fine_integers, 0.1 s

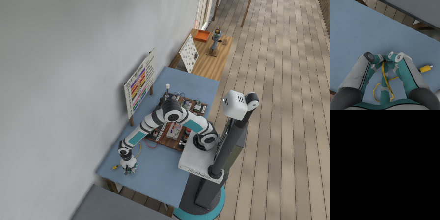R 467 306 842, -14 9 -99, 85 -51 -16, 11, tips 0 -13 146, 13 -4 147, 8 11 147, -8 11 147, -13 -4 147. Base. Camera 70 810 2196, 21 -62 -76, -93 -37 4
46670,30609,84174,-26044,-14777,1200,1139,0,-1329,14637,1319,-420,14663,813,1114,14678,-814,1140,14672,-1310,-430,14656,0,0,0

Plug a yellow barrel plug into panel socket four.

46709,30554,84313,-26398,-14973,935,0,0,-788,14380,470,-173,14200,263,359,14211,-266,386,14206,-459,-132,14193,-13,5,1
